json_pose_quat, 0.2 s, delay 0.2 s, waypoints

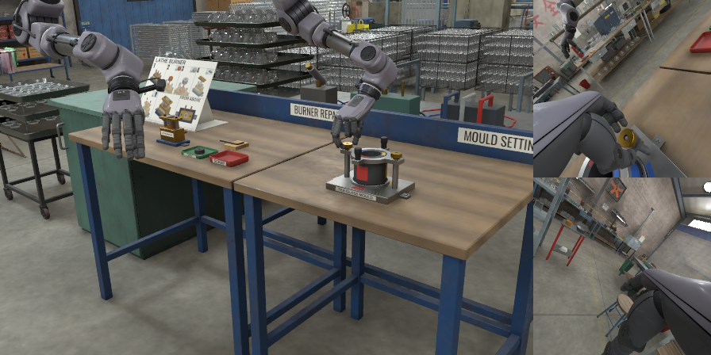R 282 -264 242, 26 -13 -96, 87 -40 30, 96, tips 15 -12 123, 26 105 124, 5 106 125, -16 106 122, -40 102 103. L 245 386 125, -1 1 -100, 11 99 1, 37, tips 15 -20 124, 23 -73 125, 5 -72 125, -12 -41 60, -27 -39 54. Base. Camera 1282 -689 552, -75 57 -33, 61 79 -4
{"right": {"position": [0.282, -0.264, 0.242], "rotation": [0.129, 0.834, 0.532, 0.076], "gripper": 0.096, "thumb": [0.015, -0.012, 0.123], "index": [0.026, 0.105, 0.124], "middle": [0.005, 0.106, 0.125], "ring": [-0.016, 0.106, 0.122], "little": [-0.040, 0.102, 0.103]}, "left": {"position": [0.245, 0.386, 0.125], "rotation": [0.004, -0.056, -0.998, -0.003], "gripper": 0.037, "thumb": [0.015, -0.020, 0.124], "index": [0.023, -0.073, 0.125], "middle": [0.005, -0.072, 0.125], "ring": [-0.012, -0.041, 0.060], "little": [-0.027, -0.039, 0.054]}, "base": [0.000, 0.000, 0.000]}

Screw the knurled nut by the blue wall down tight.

{"right": {"rotation": [0.130, 0.834, 0.531, 0.076]}, "left": {"position": [0.244, 0.387, 0.126], "rotation": [-0.001, 0.373, -0.928, -0.002], "thumb": [0.015, -0.021, 0.124], "ring": [-0.011, -0.040, 0.066], "little": [-0.027, -0.038, 0.059]}}
